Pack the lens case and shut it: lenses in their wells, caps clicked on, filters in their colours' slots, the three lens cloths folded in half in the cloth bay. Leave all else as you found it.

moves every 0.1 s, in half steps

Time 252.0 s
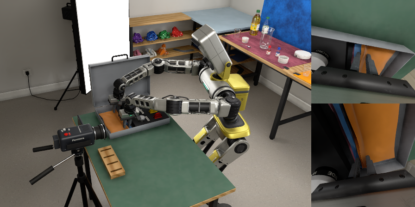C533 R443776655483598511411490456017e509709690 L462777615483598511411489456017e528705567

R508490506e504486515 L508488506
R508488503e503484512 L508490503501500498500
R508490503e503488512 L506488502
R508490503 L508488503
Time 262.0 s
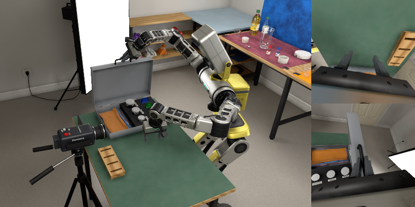C533 R453694672431572510461453579010e533672724 L502747550493597523404500472060e572694509

R522506457503500502500
R521508458503500502500
R521508458
R518508466503500500500
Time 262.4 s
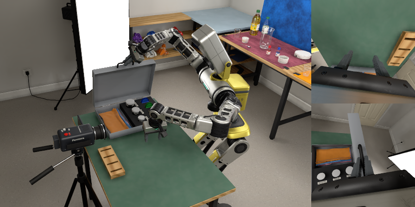C533 R458695663430571512462450578010e532669719 L502747550493597523404500472060e572694509

R515506474
R509504484
R505502494500500500500
hold
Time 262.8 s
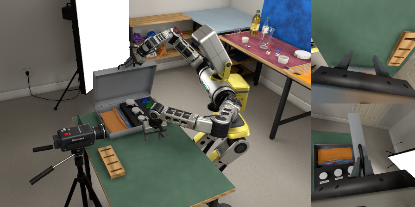C533 R459696660430570513462449577010e531668717 L502747550493597523404500472060e572694509

hold
hold
R505502494
R509506484502500501500
R516510472
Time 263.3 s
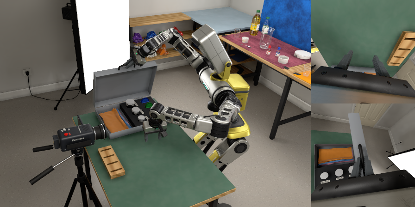C533 R460697658430570513463448577010e531668716 L502747550493597523404500472060e572694509

R519514464504500501500
R521518458504500501500
R524522455504500501500e494486465
R525524454504500501500
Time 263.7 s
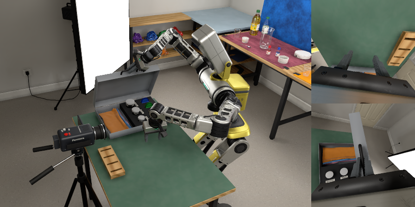C533 R465701648429568516464445575010e529666709 L502747550493597523404500472060e572693509

R524526455504498501500
R524528455504498501500
R522530457504500501500
R522532457504500501500
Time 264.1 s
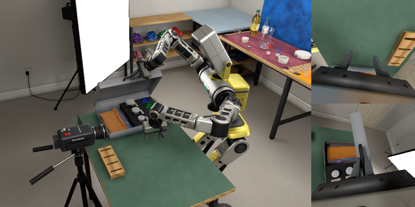C533 R470707639427566518465442573010e527665700 L502747550493597523404500472060e572693509

R523534460506500502500
R522534461506500502500
R522536461504500501500
R520538463504498501500
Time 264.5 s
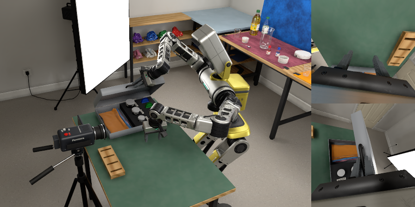C533 R474714630426564520466438571010e524665690 L502747550493597523404500472060e572693509

R519540464504498501500
R519542464504500501500
R518544466506500499500
R518544469506500499500e498512453
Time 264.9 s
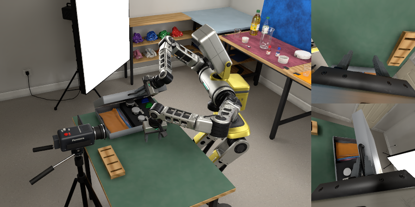C533 R478723622425562523467435569010e522668680 L502747550493597523404500472060e572693509

R517546470504500501500 Le502494501
R516548472504498501500
R515548474504498501500
R514550475507500500500
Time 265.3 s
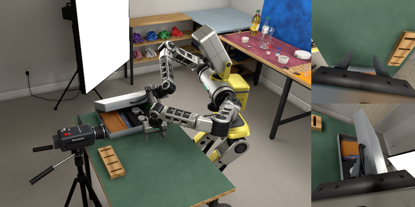C533 R481734616423559524468432566010e521672670 L502747550493597523404500472060e572693509

R514550478507500500500
R513552480506500499500
R512552481506500499500
R510554483506500499500
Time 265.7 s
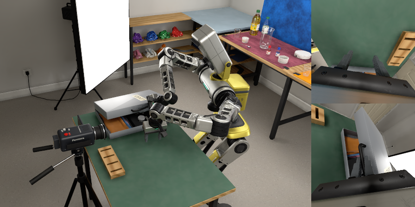C533 R483745611422557528470428563010e521678661 L502747550493597523404500472060e572693509

R510554483504498501500
R508556486504498501500
R508556489506500499500
R507556490506500499500e496546475
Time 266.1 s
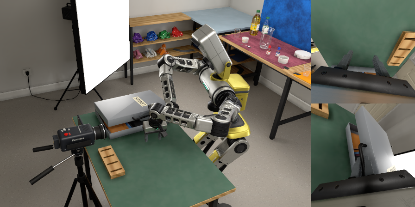C533 R485757608421554529471426561010e520686653 L502747550493597523404500472060e572693509

R506554492506500499500e492552484
R505542496e493542490
R504528498504500498500e498524493
R503518500
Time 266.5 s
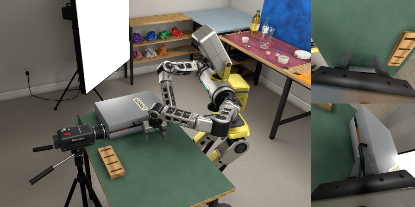C533 R485765607421553531472424559010e520695650 L502747550493597523404500472060e572693509

R503516500
R503514500
R503514500501498498500e494518505
R503514500e492526504
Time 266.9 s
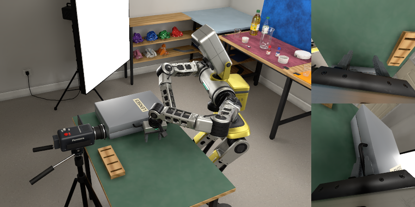C533 R485768607421553531472424558010e519698649 L501747550493597523404500472060e572693509

R503508500e494520505
hold
R503506500
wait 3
R503506500501500498512
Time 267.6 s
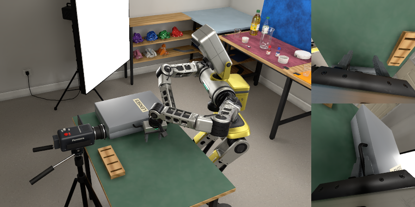C533 R485768607421552531472423558010e519700650 L502747550493597523404500472060e572693509

hold
hold
hold
hold
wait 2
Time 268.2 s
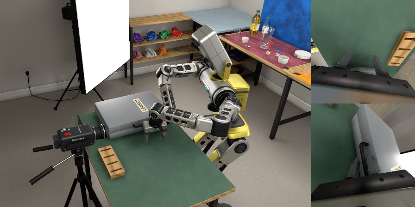C533 R486769607421553531472423558022e519701650 L502747550493597523404500472060e572693509

R504494498 L503500500
R511490496 L506498499
R516488492 L508498499500502500500
R519486492498500499503 L511496498498502499504
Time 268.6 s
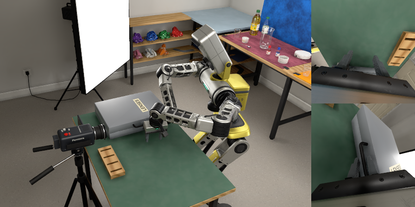C533 R488767606421553531472423558022e519700649 L503746550493597523404500473060e573693509

R528478489 L517494498498502499500
R538470486498500499513 L526492495498504499509
R547460488495500496500 L540488490497506500500
R549452492492502491521 L551484488496508499511
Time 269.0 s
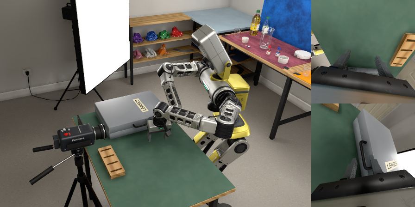C533 R494762604421554530471425559038e520696648 L507745549495597522403500475073e577693507

R548446499487504488500 L557482488496510499500
R546446502484506485521e500456523 L558482486497510498511
R546444505484506485500e509438522 L558482486497510498500
R546444505484506485520e516432522 L556484485497510500510
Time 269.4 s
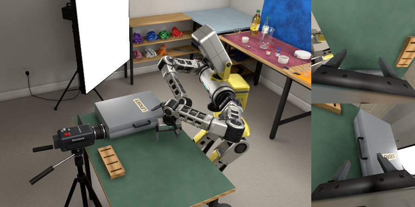C533 R506749603429566525465436568080e521686652 L521741546497598519401500483095e587695504

R544446505482506484500e515438526 L554484485497508500500
R542452504484506485509e515444526 L550484487497508498505
R532462504488504489500e512460521 L538488493497506498500
R520474503493502492500 L526494495498504499500
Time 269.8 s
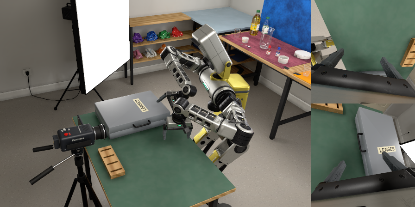C533 R515738605437575520462448576110e524674658 L532737543498598517401500489110e596698502

R510488500495502496500 L512496497
R504496501 L504498498
hold
L500500500
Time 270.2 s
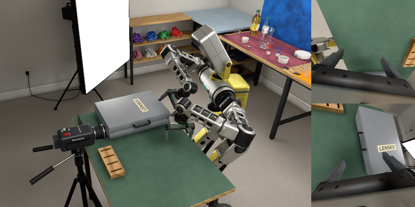C533 R516736605438576519462450578110e524673659 L533737542498598517401500489110e597699502

hold
hold
hold
hold
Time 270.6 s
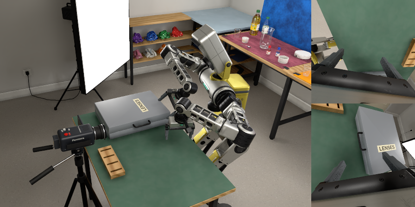C533 R516736605438576519462450578110e524673659 L533737542498598517401500489110e597699502

hold
hold
hold
hold
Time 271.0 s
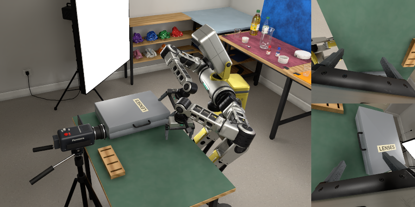C533 R516736605438576519462450578110e524673659 L533737542498598517401500489110e597699502

done
